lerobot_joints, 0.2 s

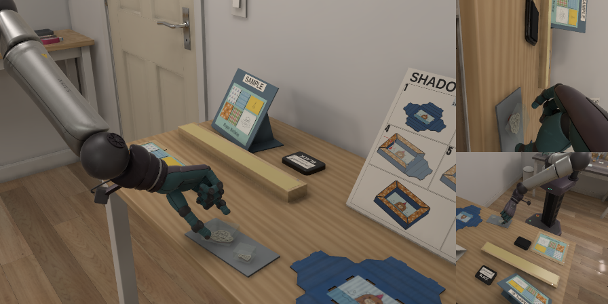R joints -58 67 -62 120 -26 -50 12, 583 46 40, 55 -45 -70, 63 78 0, 44, tips 15 7 124, 15 87 125, 7 43 74, -10 40 65, -22 40 58. Torso joints 666. Base. Camera 421 -691 533, 22 88 -43, 97 -26 -2
{"j1.pos": -57.8, "j2.pos": 67.5, "j3.pos": -62.0, "j4.pos": 119.6, "j5.pos": -26.3, "j6.pos": -49.9, "j7.pos": 12.0, "grip.pos": 45, "thumb_x.pos": 15.3, "thumb_y.pos": 6.6, "thumb_z.pos": 124.5, "index_x.pos": 14.7, "index_y.pos": 87.0, "index_z.pos": 125.4, "middle_x.pos": 6.5, "middle_y.pos": 43.3, "middle_z.pos": 73.5, "ring_x.pos": -9.7, "ring_y.pos": 40.2, "ring_z.pos": 64.7, "little_x.pos": -21.7, "little_y.pos": 39.8, "little_z.pos": 58.1, "t1.pos": 666.0, "forward.pos": 0.0, "left.pos": 0.0, "turn_left.pos": 0.0}

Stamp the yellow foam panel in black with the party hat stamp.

{"j1.pos": -59.4, "j2.pos": 64.8, "j3.pos": -63.2, "j4.pos": 120.8, "j5.pos": -28.3, "j6.pos": -48.5, "j7.pos": 12.3, "grip.pos": 46, "thumb_x.pos": 15.0, "thumb_y.pos": 6.1, "thumb_z.pos": 124.5, "index_x.pos": 14.6, "index_y.pos": 86.9, "index_z.pos": 125.4, "middle_x.pos": 6.5, "middle_y.pos": 43.5, "middle_z.pos": 73.7, "ring_x.pos": -9.7, "ring_y.pos": 40.0, "ring_z.pos": 65.9, "little_x.pos": -21.8, "little_y.pos": 39.8, "little_z.pos": 58.9, "t1.pos": 665.9, "forward.pos": 0.0, "left.pos": -0.1, "turn_left.pos": 0.0}
